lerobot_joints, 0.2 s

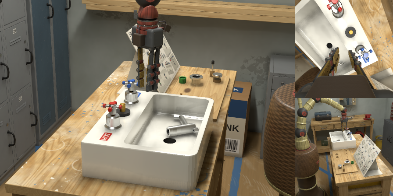R joints -49 16 25 80 2 58 -35, 431 475 1072, -1 2 -100, 99 -11 -2, 34. Torso joints 246. Base. Camera -469 1630 1606, 57 -73 -37, -79 -62 2
{"j1.pos": -49.3, "j2.pos": 15.9, "j3.pos": 25.2, "j4.pos": 80.5, "j5.pos": 1.6, "j6.pos": 57.9, "j7.pos": -35.5, "grip.pos": 26, "t1.pos": 246.0, "forward.pos": 0.0, "left.pos": 0.0, "turn_left.pos": 0.0}

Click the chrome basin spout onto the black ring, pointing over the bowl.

{"j1.pos": -48.6, "j2.pos": 12.8, "j3.pos": 27.1, "j4.pos": 84.6, "j5.pos": 2.1, "j6.pos": 55.0, "j7.pos": -45.5, "grip.pos": 26, "t1.pos": 246.0, "forward.pos": -0.1, "left.pos": 0.2, "turn_left.pos": 0.0}
